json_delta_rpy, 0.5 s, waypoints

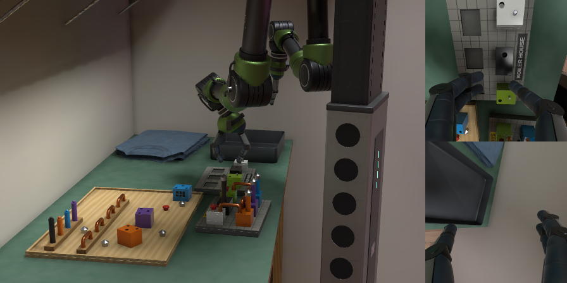R 320 -513 1094, 48 -57 -67, 43 -51 74, 126, tips 0 -75 146, 12 74 147, -12 74 147. L 304 -116 917, 4 -2 -100, -99 -16 -4, 41, tips 0 29 145, 12 -28 147, -12 -28 147. Base. Camera -454 1718 1481, 39 -88 -25, -91 -41 0

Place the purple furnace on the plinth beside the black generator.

{"right": {"position": {"x": -0.3, "y": 1.6, "z": 0.9}, "thumb": {"thumb_x": 0.0, "thumb_y": 0.1, "thumb_z": 0.0}, "index": {"index_x": 0.0, "index_y": -0.1, "index_z": 0.0}, "middle": {"middle_x": 0.0, "middle_y": -0.1, "middle_z": 0.0}}, "left": {"position": {"x": 29.6, "y": 171.2, "z": 19.5}, "rotation": {"roll": 1.9, "pitch": -20.4, "yaw": -30.6}, "grip": 0.50, "thumb": {"thumb_x": 0.0, "thumb_y": 11.2, "thumb_z": 0.0}, "index": {"index_x": 0.0, "index_y": -10.9, "index_z": 0.0}, "middle": {"middle_x": 0.0, "middle_y": -10.9, "middle_z": 0.0}}}
